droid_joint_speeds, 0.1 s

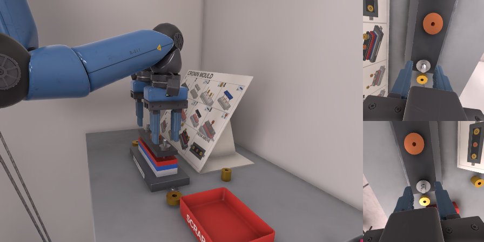R joints -25 9 98 0 -107 -65, 447 -41 978, 0 0 -100, 100 1 0, 41. L joints -15 5 104 0 -109 -75, 447 116 978, 0 0 -100, -100 0 0, 40. Torso joints 831. Base. Camera 269 -539 1159, 39 88 -26, 92 -40 3

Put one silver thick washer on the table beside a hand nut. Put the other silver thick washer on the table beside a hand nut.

[0.01, -0.03, -0.18, 0.00, 0.21, -0.01, 0.56, 0.00, -0.04, -0.17, 0.00, 0.21, 0.00, 0.58, 0.000, 0.000, 0.000, 0.00]
